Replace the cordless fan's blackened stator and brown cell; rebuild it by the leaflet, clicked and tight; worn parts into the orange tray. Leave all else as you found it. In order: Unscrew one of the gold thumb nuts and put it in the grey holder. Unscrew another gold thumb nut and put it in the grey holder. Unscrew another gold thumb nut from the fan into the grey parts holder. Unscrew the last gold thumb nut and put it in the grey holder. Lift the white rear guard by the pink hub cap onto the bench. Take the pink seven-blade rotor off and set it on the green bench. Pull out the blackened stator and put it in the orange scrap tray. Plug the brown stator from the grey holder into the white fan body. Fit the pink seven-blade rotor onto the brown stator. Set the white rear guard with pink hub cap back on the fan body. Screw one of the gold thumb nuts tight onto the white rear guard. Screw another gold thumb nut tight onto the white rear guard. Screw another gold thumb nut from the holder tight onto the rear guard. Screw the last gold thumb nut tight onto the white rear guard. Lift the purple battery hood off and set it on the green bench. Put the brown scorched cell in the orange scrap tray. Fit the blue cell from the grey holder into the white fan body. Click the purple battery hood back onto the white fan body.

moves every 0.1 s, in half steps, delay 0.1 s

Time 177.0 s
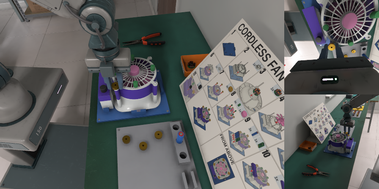C552 R475609342500600500599500487024e399505339

R500502500500624500500
R501502498501624498500
R501502498501622498500
R501502498500622500500
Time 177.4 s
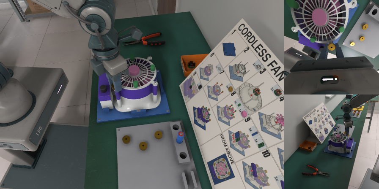C552 R475609342500600500552500415024e399505341

R501502498500624500500
R501502498498624499500
R501502498500624500500
R501502498500622500500
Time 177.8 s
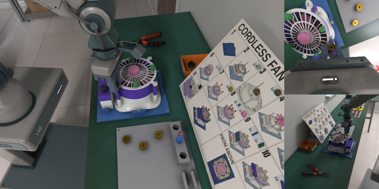C552 R475609342500600500466500406024e399505342

R501502498498622499500
R501502498500622500500
R501502498500624500500
R501502498500624500500
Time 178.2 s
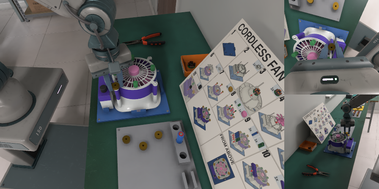C552 R475609342500600500405500467024e400505344

R501502498500622500500
R501502498498622499500
R501502498498622499500
R501502498500622500500
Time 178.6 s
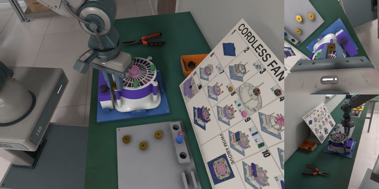C552 R475609342500600500415500553024e400505345

R500502500501622498500
R500502500498614499500
R500502500500574500500
hold
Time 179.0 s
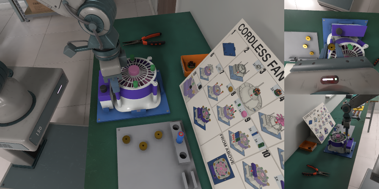C552 R475609342500600500482500598024e400505347

hold
R501502498500500500500
hold
R500502500500492500510
R500500500500450500507
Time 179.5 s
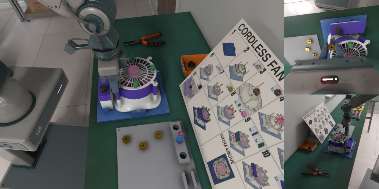C552 R475609342500600500488500599029e400505347

R500498500500404500500
R501496498498382499500
R500498500500378500500
R500500500500378500500
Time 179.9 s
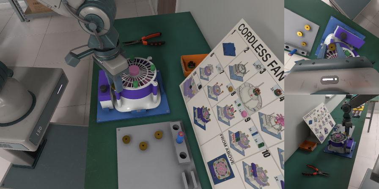C552 R475609342500600500428500569031e399505346

R500500500500378500500
R500500500500378500500
R500500500499378502500
R500500500499378502500
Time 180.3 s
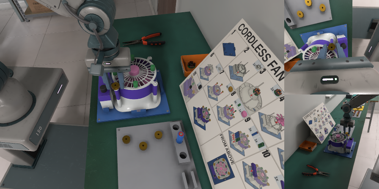C552 R475609342500600500401500487031e399505345

R500500500500378500500
R500500500500378500500
R501500498500378500500
R501500498499378502500
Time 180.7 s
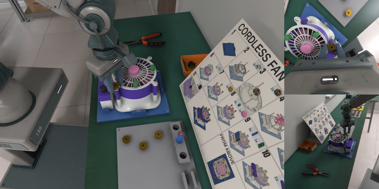C552 R475609342500600500448500415031e399505343

R500500500499378502500
R499500502500378500500
R500500500500378500500
R499500497500378500500
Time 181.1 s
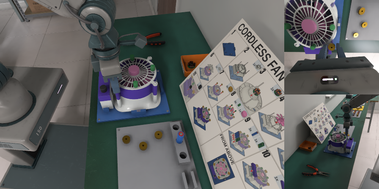C552 R475609342500600500534500406031e399505342

R500502500499378502500
R500500500499378502500
R500500500500380500500
R500500500500380500500
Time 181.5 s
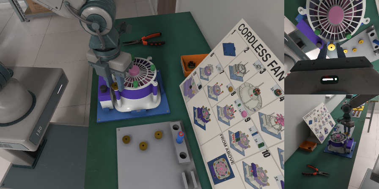C552 R476609342500600500595500468031e400505341

R500500500500378500500e499500485
R500500500500378500500
R499500497500386500500
R499500502500428500500
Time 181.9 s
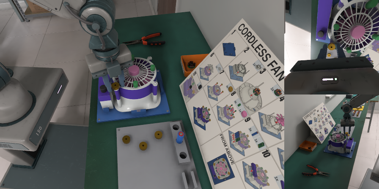C552 R475609342500600500585500553031e399505338

R500500500500480500469
R500500500500544500500
R500500500500594500500
R500500500500618500500
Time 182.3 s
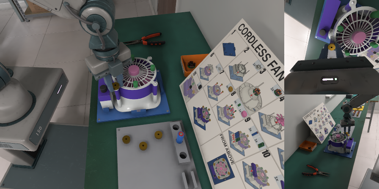C552 R475609342500600500586500551023e399505338

R500500500500622500500
R500500500500624500500
R500500500500624500500
R500500500501622498500
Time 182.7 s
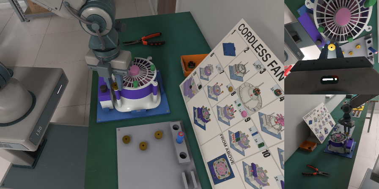C552 R475609342500600500594500465023e400505340

R500498500499622497500
R502498501498622499500
R502498501500622500500
R503498499501622498500
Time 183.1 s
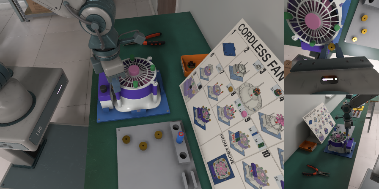C552 R475609342499600500531500405023e400505341

R503498499501622498500
R503498499499622497500
R503498499499622497500
R503498499501622498500
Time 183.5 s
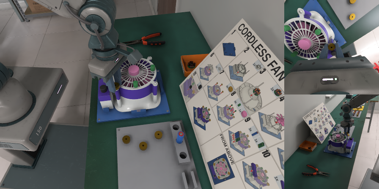C552 R475609342500600500446500416023e400505343

R501498498501622498500
R501498498500622500500
R501498498500622500500
R501498498498622499500
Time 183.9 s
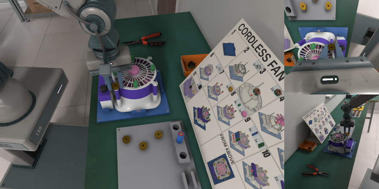C552 R475609342499600500401500490023e400505344

R501498498498622499500
R501498498501622498500
R501498498501622498500
R501498498498622499500
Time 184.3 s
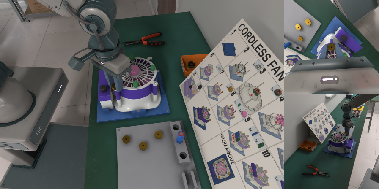C552 R475609342500600501430499571023e400505345

R500498500498614499500
R500498500500572500500
hold
R500498500500504500500
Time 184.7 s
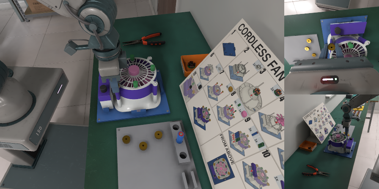C552 R475609342500600500487500599023e400505347

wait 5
R500496500
hold
hold
R500496500500450500510
R500496500500400500508
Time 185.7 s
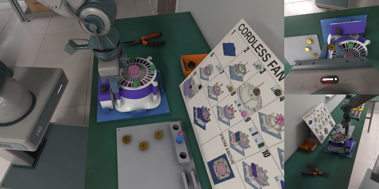C552 R475609342500600500484500599023e400505347

R500496500500380500500
R498500499500378500500
R498502499500378500500
R500500500500378500500
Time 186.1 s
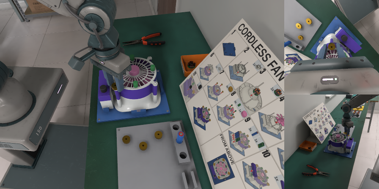C552 R475609342500600500414500551031e399505346

R500500500500378500500
R500500500499378502500
R500500500499378502500
R501500498500378500500
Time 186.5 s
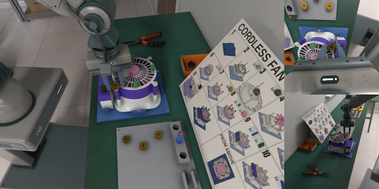C552 R475609342500600500406500465031e399505344

R501500498500378500500
R500500500500378500500
R500500500499378502500
R498500499499380502500
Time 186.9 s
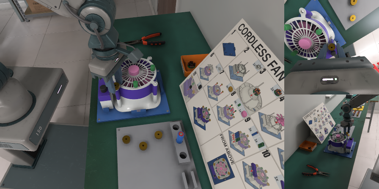C552 R476609342500600500468500405031e399505343

R500500500500380500500
R500500500500378500500
R500500500500378500500
R500500500499378502500
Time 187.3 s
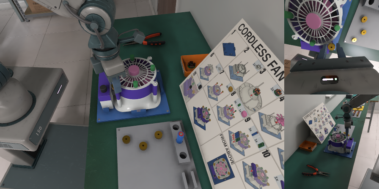C552 R475609342500600500554500416031e399505342

R500500500499378502500
R500500500500378500500
R500500500500378500500
R498500499500378500500
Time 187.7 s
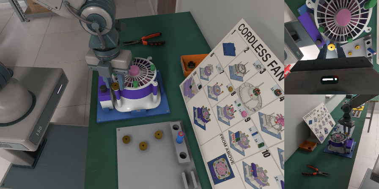C552 R475609342500600500599500489031e400505340

R500500500500378500500
R500500500500386500500e499502485
R500500500500428500500
R501500498500482500469
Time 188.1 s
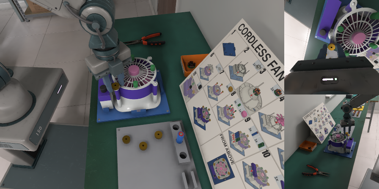C552 R475609342500600500575500566031e399505338

R500500500500546500500
R500500500500594500500
R500500500500618500500
R500500500500622500500
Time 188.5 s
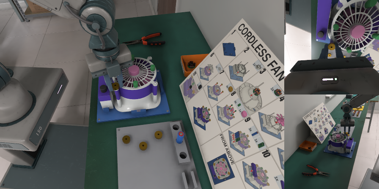C552 R475609342500600500595500531022e399505338

R500500500501622498500
R500500500501622498500
R500500500500622500500
R502500501500622500500
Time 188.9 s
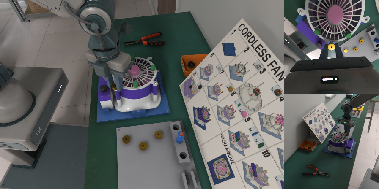C552 R475609342500600500584500445022e399505340

R502500501500622500500
R502500501500622500500
R502500501498622499500
R502500501499622497500
